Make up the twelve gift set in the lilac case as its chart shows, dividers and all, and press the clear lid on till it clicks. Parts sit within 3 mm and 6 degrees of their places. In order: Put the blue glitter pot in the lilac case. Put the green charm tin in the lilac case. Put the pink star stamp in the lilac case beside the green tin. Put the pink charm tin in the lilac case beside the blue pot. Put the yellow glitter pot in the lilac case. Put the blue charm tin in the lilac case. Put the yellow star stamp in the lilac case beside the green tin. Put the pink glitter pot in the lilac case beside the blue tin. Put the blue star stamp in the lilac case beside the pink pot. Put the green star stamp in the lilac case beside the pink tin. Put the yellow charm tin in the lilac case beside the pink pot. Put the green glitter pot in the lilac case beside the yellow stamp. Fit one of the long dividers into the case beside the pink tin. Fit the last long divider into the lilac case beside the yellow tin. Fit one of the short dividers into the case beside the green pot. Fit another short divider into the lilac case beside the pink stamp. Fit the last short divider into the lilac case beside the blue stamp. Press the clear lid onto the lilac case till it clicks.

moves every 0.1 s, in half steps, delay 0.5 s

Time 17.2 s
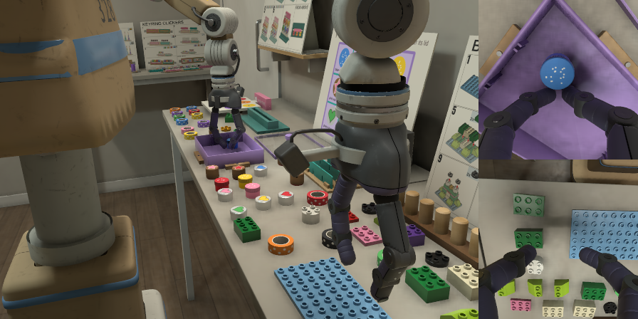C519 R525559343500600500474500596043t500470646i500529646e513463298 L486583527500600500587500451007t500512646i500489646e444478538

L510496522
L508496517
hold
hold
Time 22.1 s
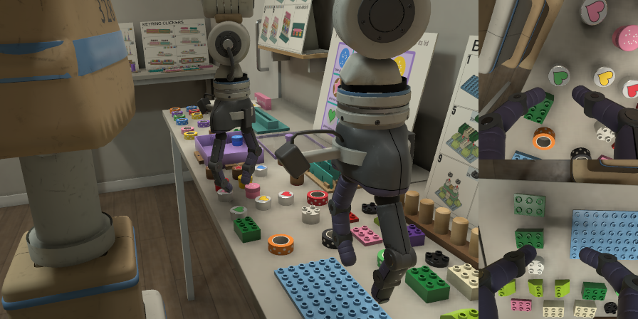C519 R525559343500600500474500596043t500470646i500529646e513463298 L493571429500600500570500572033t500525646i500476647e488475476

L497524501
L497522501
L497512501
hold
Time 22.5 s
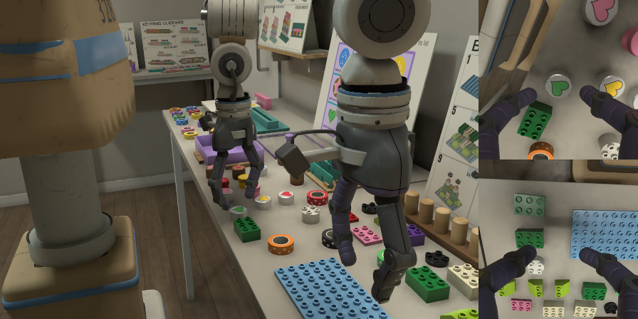C519 R525559343500600500473500596043t500470646i500529646e513463298 L493579429499600500570500572043t500530646i500470647e488481475

hold
hold
Lt500495500i500505500
hold
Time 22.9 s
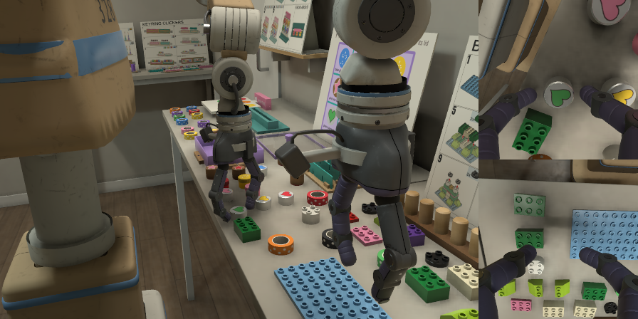C519 R525559343500600500474500596043t500470646i500529646e513463298 L493584429500600500570500572043t500530646i500470647e487484474

Lt500495500i500505500
Lt500495500i500505500
Lt500495500i500505500
Lt500495500i500505500
Lt500498499i500503499
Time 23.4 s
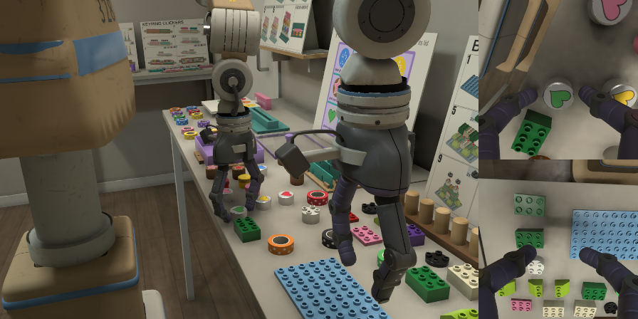C519 R525559343500600500473500596043t500470646i500529646e513463298 L493584429500600500570500572036t500526646i500474647e487485474

Lt500494498i500509497
Lt500490496i500515494
Lt500489496i500517494
L497484501t500489496
L497460501
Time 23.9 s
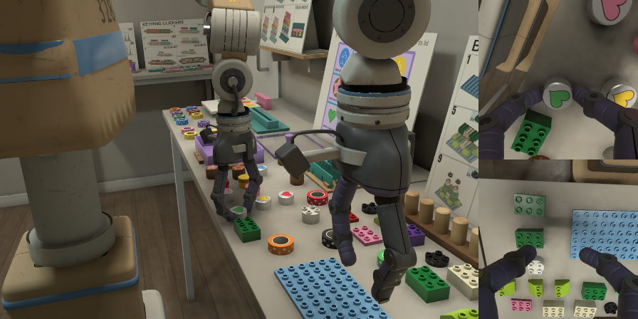C519 R525559343500600500473500596043t500470646i500529646e513463298 L493584429500600500570500572028t500522647i500477647e487485474

L497436503
L496424509500498500500
L493428527e499444532
L489450552500496500500
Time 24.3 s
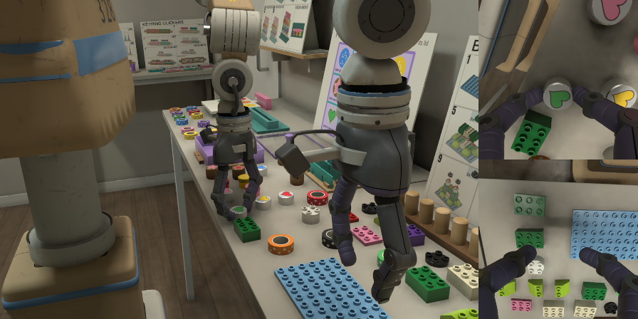C519 R525559343500600500474500596043t500470646i500529646e513463298 L493583429500600500570500572025t500521646i500479646e487484474

L485474581500494500500
L482490603500494500500
L480496618502492501500
L477498627501492503500
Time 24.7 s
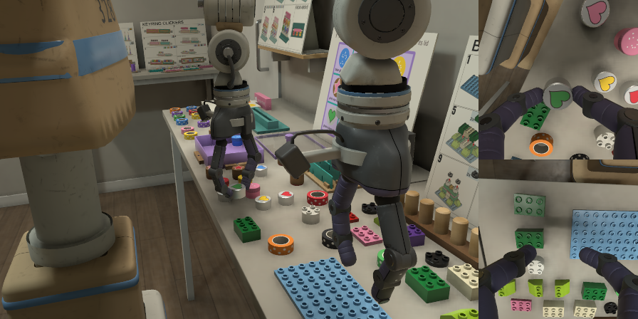C519 R525559343500600500474500596043t500470646i500529646e513463298 L493569432500600500569500572025t500521646i500479646e487474478

L475498624501492503500e444490607
L477498627500492500500e430486607
L478498628500490500500
L477498625500492500500
